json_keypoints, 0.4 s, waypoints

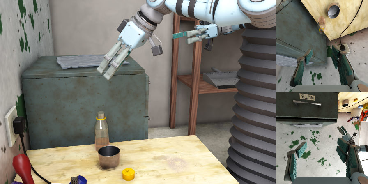R 499 -19 329, 37 92 -16, -93 38 2, 90. L 462 389 268, 57 24 -79, -39 92 0, 59. Camera -79 860 414, 65 -70 -29, -73 -68 0
{"right": {"points": [454.5, -128.8, 348.3, 549.8, -39.8, 328.3, 448.3, 1.8, 330.7]}, "left": {"points": [393.9, 360.0, 362.8, 446.6, 425.0, 268.2, 477.1, 352.2, 268.0]}}

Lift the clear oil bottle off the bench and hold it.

{"right": {"points": [454.5, -128.6, 254.7, 549.9, -39.7, 234.6, 448.4, 2.0, 237.1]}, "left": {"points": [393.7, 359.6, 269.4, 446.3, 424.7, 174.8, 476.8, 351.8, 174.6]}}
